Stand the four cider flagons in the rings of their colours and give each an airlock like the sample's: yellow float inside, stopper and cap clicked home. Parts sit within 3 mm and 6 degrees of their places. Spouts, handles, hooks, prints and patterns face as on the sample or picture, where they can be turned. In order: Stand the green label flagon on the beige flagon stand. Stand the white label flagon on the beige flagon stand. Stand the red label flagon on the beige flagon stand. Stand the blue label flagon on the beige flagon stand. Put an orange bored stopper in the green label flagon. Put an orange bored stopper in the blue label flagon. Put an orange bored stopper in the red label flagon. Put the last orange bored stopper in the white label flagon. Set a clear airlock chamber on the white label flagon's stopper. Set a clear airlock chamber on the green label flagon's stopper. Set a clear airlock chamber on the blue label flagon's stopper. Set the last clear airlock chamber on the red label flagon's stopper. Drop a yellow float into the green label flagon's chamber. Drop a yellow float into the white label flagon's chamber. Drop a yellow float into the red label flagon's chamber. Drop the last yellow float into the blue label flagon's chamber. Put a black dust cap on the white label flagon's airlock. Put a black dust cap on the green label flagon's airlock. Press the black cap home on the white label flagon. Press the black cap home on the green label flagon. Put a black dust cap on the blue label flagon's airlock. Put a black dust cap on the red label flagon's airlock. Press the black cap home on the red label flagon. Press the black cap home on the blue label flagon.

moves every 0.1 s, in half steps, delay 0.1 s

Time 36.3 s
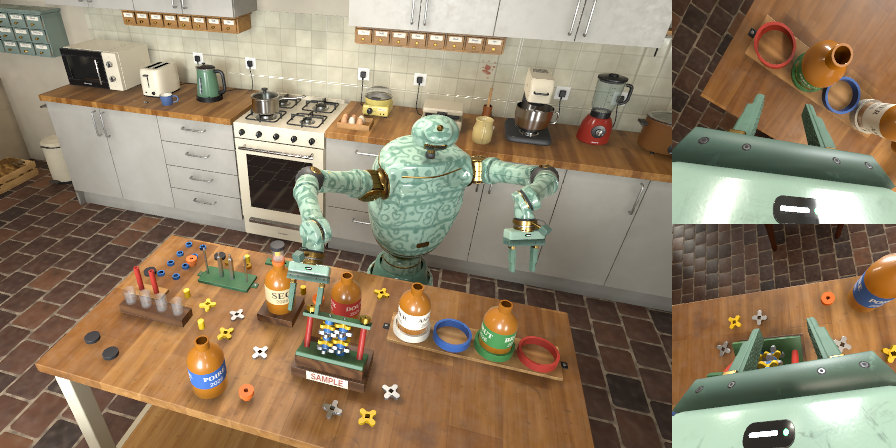C534 R478719470487576437402500520061e481675578 L644719520504592460400500491054e685681602

B489450500
B489450500
B489449501
B489451501
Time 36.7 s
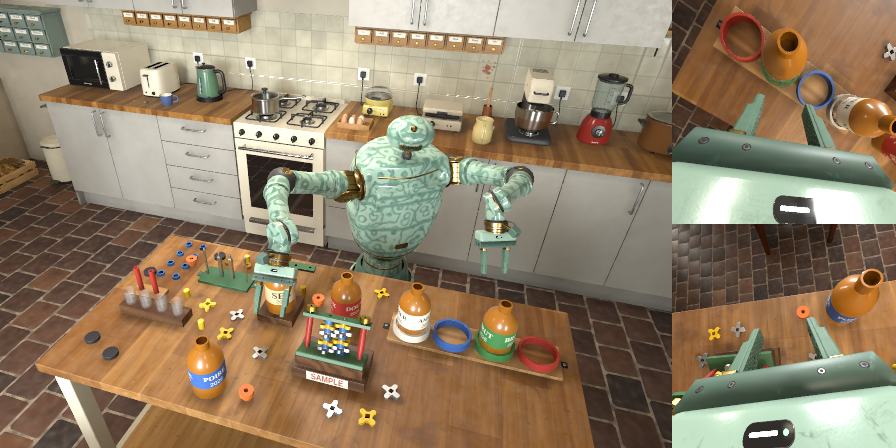C534 R455719467487576437402500520061e458675575 L621719518504592460400500490054e662681599

B490454500
B490456500
B491458500
B492463500
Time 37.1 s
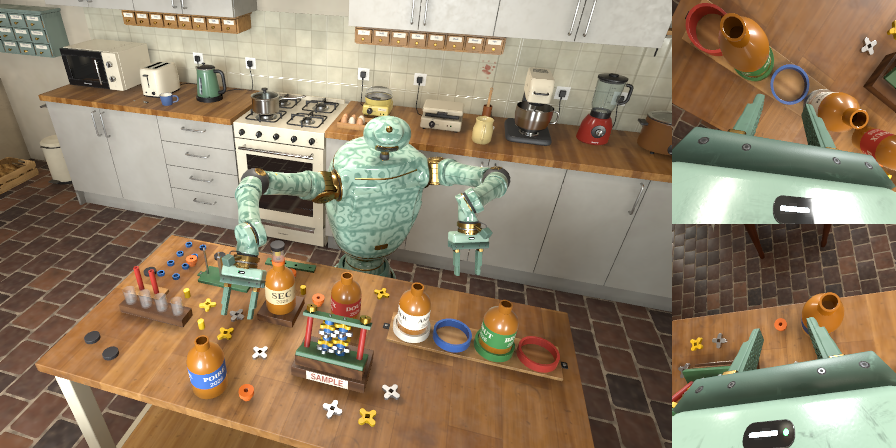C534 R434719465487576437402500520061e436675572 L601719515504592460400500490054e641681597

B493467500
B493471500
B495476500
B496481500
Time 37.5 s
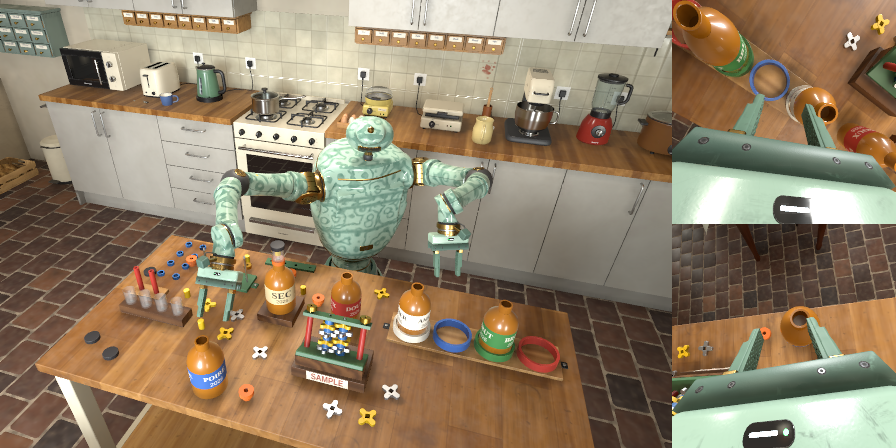C534 R420719463487576437402500520061e421675570 L586719514504592460400500490054e625681595

B497485501
B498491500
hold
hold
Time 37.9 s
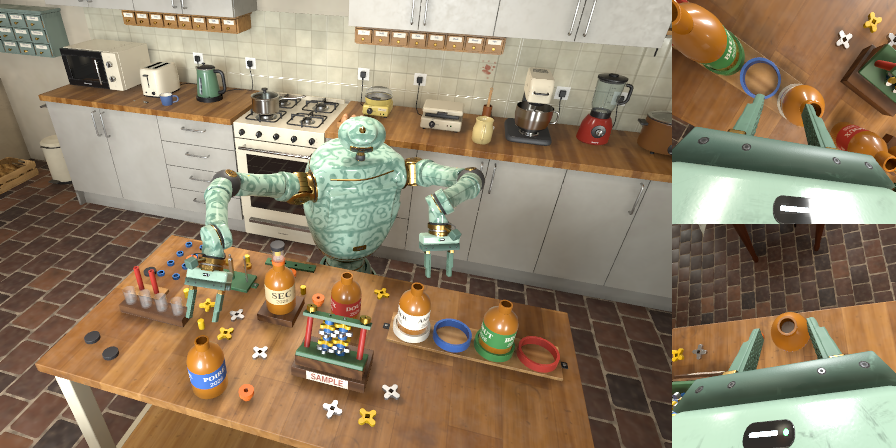C534 R414719462487576437402500520061e414675570 L580719513504592460400500490054e619681594

hold
hold
hold
hold
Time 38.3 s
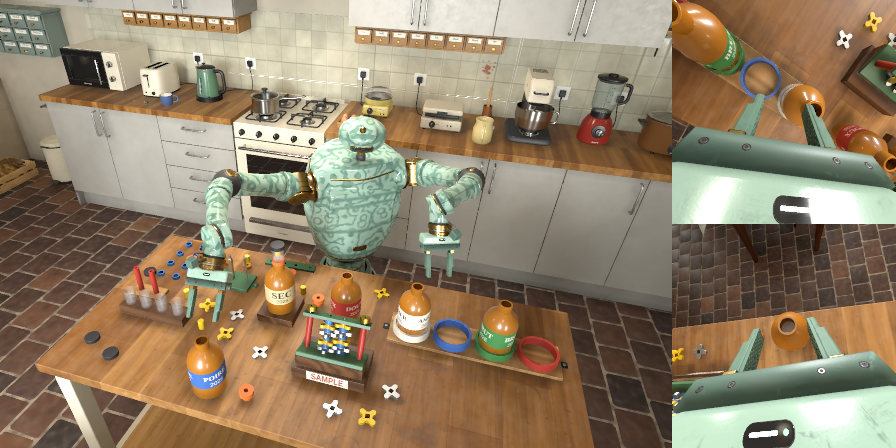C534 R414719462487576437402500520061e414675570 L581719513504592460400500490054e619681594

hold
R502506502498504502500 L483498506500506500508
R504516503494506501500 L462498512500512500500
R504518503494506501500 L438498519500518500500
R504516503496506501500 L419498524500526500500
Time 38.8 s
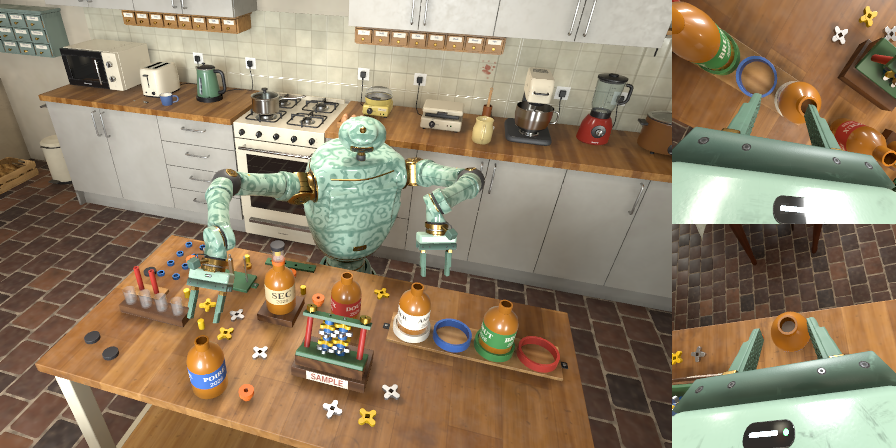C534 R415721462485575435403500522061e414674570 L577719514502592460400500495062e618681594

R502508502 L409498527500530500500
R500500502498500500500 L405498528500530502500
R500498502 L400498529500532502500
L398500531500532500500
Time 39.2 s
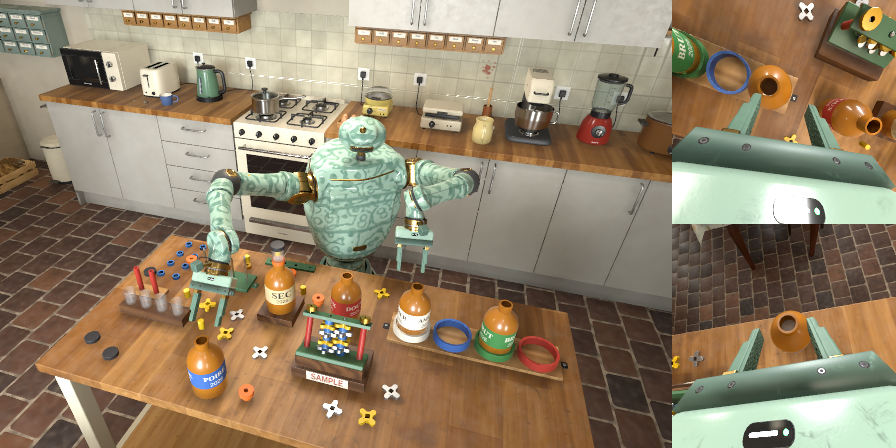C534 R415723463483573434403500525061e414675570 L557719519494592461401500516062e612680591

L402500530502532500500
L405500528502532502500
L405504528500534502500
L411508529500534500500
